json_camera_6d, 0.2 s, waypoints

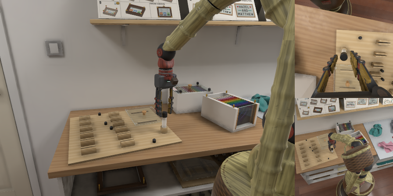R 82 61 938, 0 95 33, -90 14 -41, 46. Base. Camera 487, 0 -95 -32
{"arm": {"position": [0.082, 0.061, 0.938], "rotation": [0.431, 0.294, -0.853, -0.902, 0.142, -0.407], "gripper": 0.046}, "base": [0.000, 0.000, 0.000]}

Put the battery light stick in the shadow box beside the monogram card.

{"arm": {"position": [0.082, 0.061, 0.938], "rotation": [0.428, 0.292, -0.855, -0.904, 0.141, -0.404], "gripper": 0.006}, "base": [0.001, 0.000, 0.001]}
